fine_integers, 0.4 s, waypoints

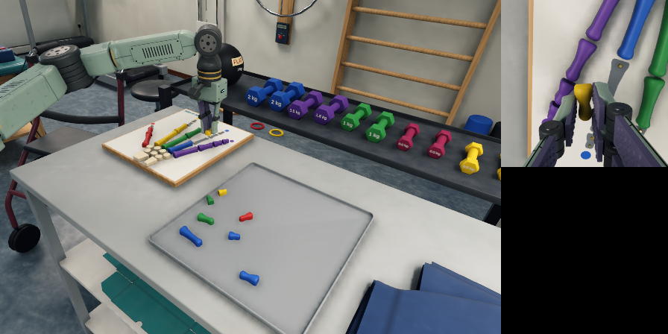R 807 -107 74, 0 0 -100, -14 99 0, 14. Base. Camera 176 -702 511, 68 48 -55, 60 -80 5
80697,-10738,7443,-2194,31321,58,1412,0,0,0

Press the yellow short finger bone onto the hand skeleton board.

80699,-10714,7449,-2195,31325,42,19,2582,6940,-12
